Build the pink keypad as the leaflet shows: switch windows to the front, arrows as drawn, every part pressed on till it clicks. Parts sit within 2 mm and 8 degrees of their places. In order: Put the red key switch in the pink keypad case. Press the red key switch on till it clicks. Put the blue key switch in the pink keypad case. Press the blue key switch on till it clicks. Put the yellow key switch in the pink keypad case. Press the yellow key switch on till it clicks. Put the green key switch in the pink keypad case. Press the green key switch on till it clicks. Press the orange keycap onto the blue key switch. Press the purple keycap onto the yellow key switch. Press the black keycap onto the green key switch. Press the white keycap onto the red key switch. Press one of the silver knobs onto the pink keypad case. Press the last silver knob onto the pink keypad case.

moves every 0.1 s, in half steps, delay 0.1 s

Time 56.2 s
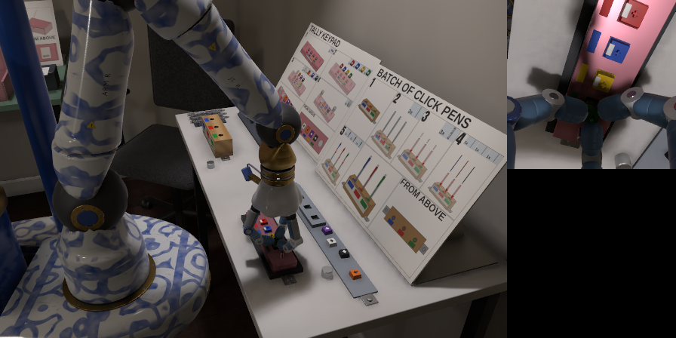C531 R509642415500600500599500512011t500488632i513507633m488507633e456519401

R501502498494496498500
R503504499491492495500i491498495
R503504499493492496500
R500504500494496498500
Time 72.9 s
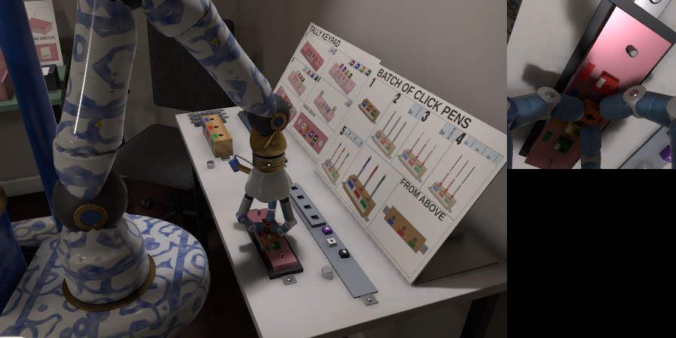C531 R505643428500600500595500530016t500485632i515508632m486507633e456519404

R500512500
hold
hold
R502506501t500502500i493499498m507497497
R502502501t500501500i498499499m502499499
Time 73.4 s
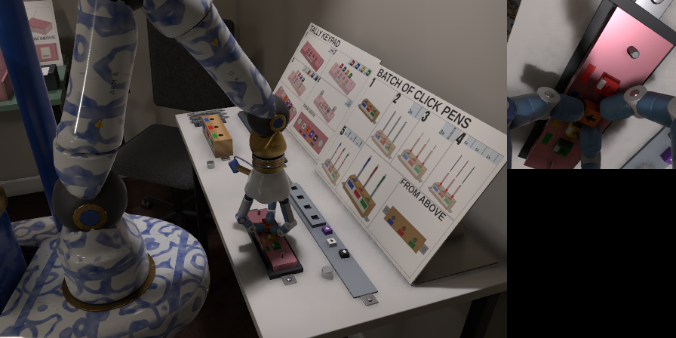C531 R505643428500600500595499530016t500484631i515508632m486507632e457519404

R500500500t500499500i501500500m500501500
R500500500i501501500m499501500
R500498500t500498500i502501500m498501500
R500492500t500497500i502502500m497501500
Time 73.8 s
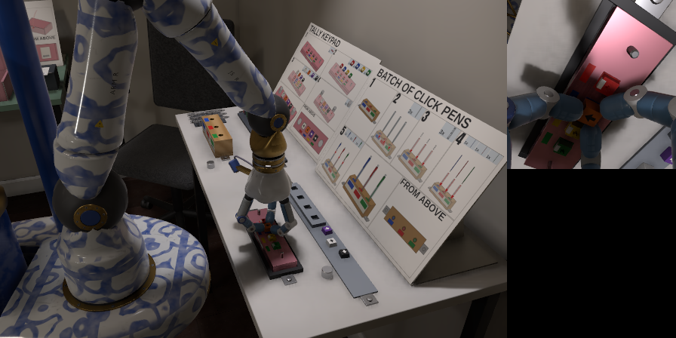C531 R505643428500600500595500530017t500483632i515508632m486508632e456519404

R500482500i502501500m498501500
R506474500m498502500
R532482504500504500500i501501500
R565494509500512500500t500499501i500501501
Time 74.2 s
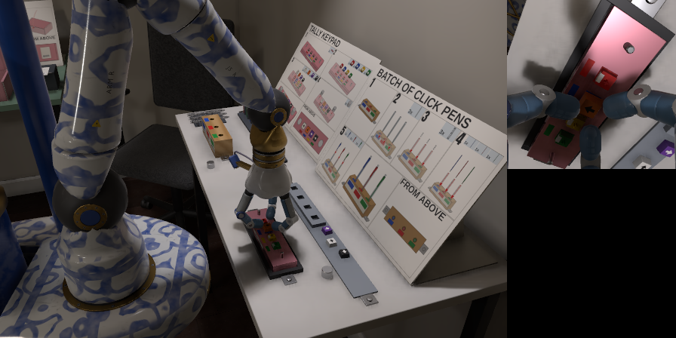C531 R506640428500600500595500530023t500481632i517509632m483509632e454519403

R599500514500518500500i500501501
R618502518500520500500
R609516515500518500500
R585530511501514498500
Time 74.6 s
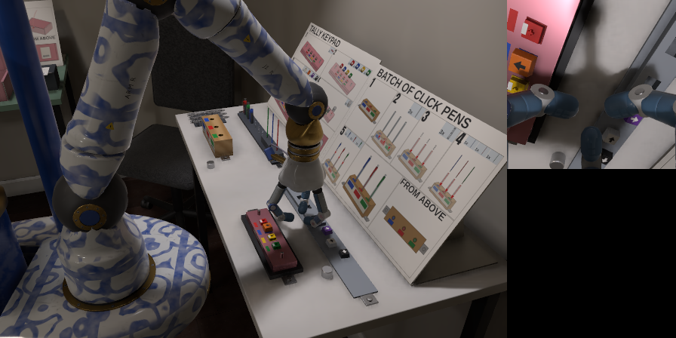C531 R525639431499600500598501519024t500480633i518510633m482510632e467524406

R546528507
R516520503499502497500
R502510501
hold
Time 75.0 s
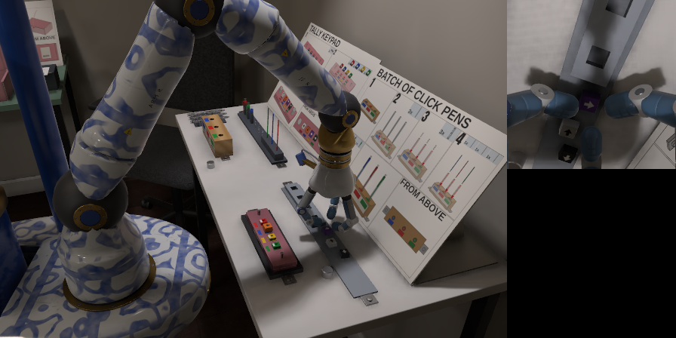C531 R536645432499600500599501513025t500480633i518510633m482510632e478530409

hold
hold
R499508497500502500500
R497516497500504500500
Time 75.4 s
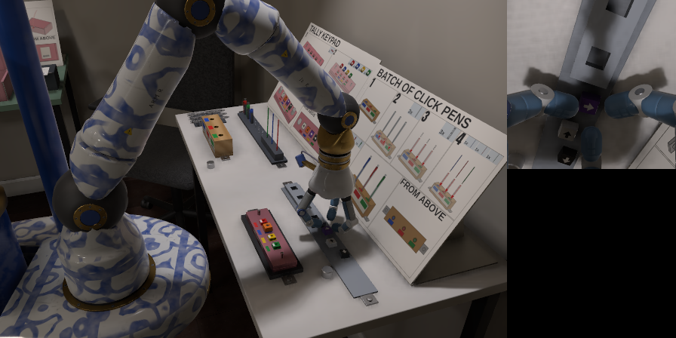C531 R536645432500600500599500513025t500480633i518510633m482510632e478530409

R497518497
R498514499
hold
R500502500
